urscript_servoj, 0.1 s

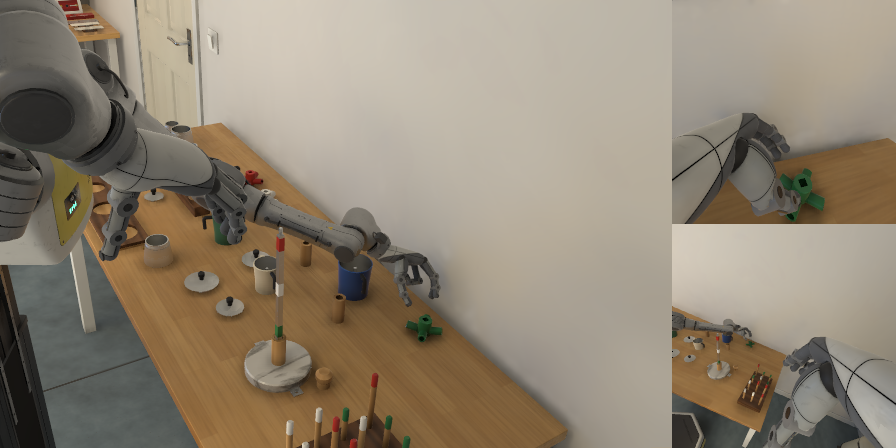R joints 66 133 -41 113 150 -74 -8, 363 -464 689, -11 24 -96, 90 43 0, 104, tips 9 -10 133, 25 112 135, 7 113 135, -11 113 131. L joints 38 19 -31 50 27 -25 67, 831 210 86, 28 -58 -77, -90 -44 0, 56, tips 13 -14 134, 26 -87 135, 7 -87 135, -11 -44 71. Torso joints 901. Base. Camera 471 -1054 1059, 9 85 -52, 100 -7 6
servoj([1.1560, 2.3205, -0.7102, 1.9682, 2.6246, -1.2985, -0.1446]) # right
rq_move(0) # right
set_thumb([0.009, -0.010, 0.133]) # right
set_index([0.025, 0.112, 0.135]) # right
set_middle([0.007, 0.113, 0.135]) # right
set_ring([-0.011, 0.113, 0.131]) # right
servoj([0.6602, 0.3390, -0.5492, 0.8802, 0.4661, -0.4449, 1.1645]) # left
rq_move(116) # left
set_thumb([0.013, -0.014, 0.134]) # left
set_index([0.026, -0.087, 0.135]) # left
set_middle([0.007, -0.087, 0.135]) # left
set_ring([-0.011, -0.044, 0.071]) # left
set_torso([0.901])
set_base([0.000, 0.000, 0.0000])

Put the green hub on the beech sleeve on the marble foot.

servoj([1.1557, 2.3197, -0.7111, 1.9669, 2.6243, -1.2985, -0.1456]) # right
servoj([0.6791, 0.3048, -0.5542, 0.8036, 0.4654, -0.4000, 1.1522]) # left
rq_move(136) # left
set_thumb([0.014, -0.019, 0.134]) # left
set_index([0.026, -0.082, 0.135]) # left
set_middle([0.007, -0.083, 0.135]) # left
set_base([0.000, 0.000, -0.0001])
